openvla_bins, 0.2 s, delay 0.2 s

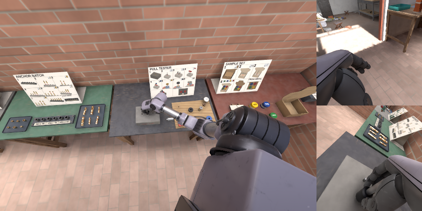R -89 52 935, 1 45 89, -100 -6 5, 16, tips 12 32 124, 22 65 125, 5 62 125, -12 59 122, -31 59 109. L -229 620 546, -49 25 83, 18 -91 38, 96, tips 15 12 123, 26 -105 124, 5 -106 125, -16 -106 122, -40 -102 103. Base. Head -59 63. Camera 1748, 0 -45 -89

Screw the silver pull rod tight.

128 128 128 128 167 205 3 128 128 128 128 128 128 128 128 128 128 128 128 128 128 128 128 128 128 128 128 128 255 128 128 128 128 128 128 128 128 128 128 128 128 128 128 128 128 128 128 128 128
